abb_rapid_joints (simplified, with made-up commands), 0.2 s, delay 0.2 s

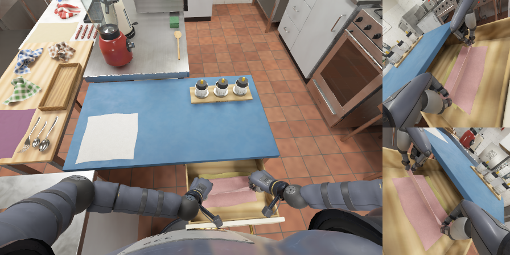R joints 27 63 -101 98 -44 -24 107, 292 -285 810, 0 0 -100, 87 50 0, 0, tips 13 39 125, 17 51 125, 7 45 63, -10 43 56, -22 42 51. L joints 33 13 -109 89 -10 -57 82, 281 -75 811, 0 0 -100, -81 59 0, 0, tips 14 -40 124, 16 -53 126, 6 -45 63, -10 -43 56, -22 -42 51. Torso joints 912. Base. Head -5 58. Camera 119 -6 1609, 53 -5 -85, -9 -100 0
T_ROB_R: MoveAbsJ [27.2,63.1,-101.0,98.3,-44.0,-24.2,106.8], v10, fine, tool0;
T_ROB_R: g_MoveTo 0.0;
T_ROB_R: Set_thumb [13.5,38.8,125.4];
T_ROB_R: Set_index [16.7,50.9,125.4];
T_ROB_R: Set_middle [6.5,44.7,63.0];
T_ROB_R: Set_ring [-10.0,43.1,55.8];
T_ROB_R: Set_little [-21.8,41.7,51.0];
T_ROB_L: MoveAbsJ [33.0,12.7,-108.9,88.9,-10.2,-56.9,81.7], v10, fine, tool0;
T_ROB_L: g_MoveTo 0.0;
T_ROB_L: Set_thumb [14.4,-39.7,124.3];
T_ROB_L: Set_index [16.4,-52.5,125.9];
T_ROB_L: Set_middle [6.4,-44.9,62.7];
T_ROB_L: Set_ring [-10.0,-43.4,55.8];
T_ROB_L: Set_little [-21.8,-41.6,50.7];
Set_torso [912.5];
Set_base [0.0,0.0,0.0];
Set_head [-5.0,57.9];

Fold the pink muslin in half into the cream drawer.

T_ROB_R: MoveAbsJ [22.9,60.0,-100.2,93.3,-52.5,-25.3,114.2], v100, fine, tool0;
T_ROB_R: Set_thumb [15.8,52.9,120.9];
T_ROB_R: Set_index [18.6,39.2,121.5];
T_ROB_R: Set_middle [6.5,44.8,63.0];
T_ROB_R: Set_ring [-10.1,43.4,55.6];
T_ROB_R: Set_little [-21.4,41.5,51.4];
T_ROB_L: MoveAbsJ [29.3,11.3,-109.7,83.9,-14.6,-54.8,84.4], v100, fine, tool0;
T_ROB_L: Set_thumb [16.0,-49.2,121.2];
T_ROB_L: Set_index [18.0,-41.7,122.1];
T_ROB_L: Set_middle [6.4,-44.6,63.3];
T_ROB_L: Set_ring [-10.1,-43.7,55.6];
T_ROB_L: Set_little [-21.1,-40.8,51.5];
